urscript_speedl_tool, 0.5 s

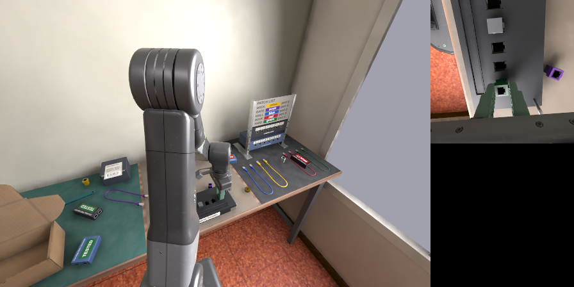R 19 603 485, 0 100 0, -40 0 92, 21. Base. Camera 665, 0 57 82, 100 0 0

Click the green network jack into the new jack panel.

speedl(in_tool([0.000, -0.001, 0.027, 0.00, 0.00, 0.00]), a=5)
rq_move(255)
set_base([0.000, 0.000, 0.000])
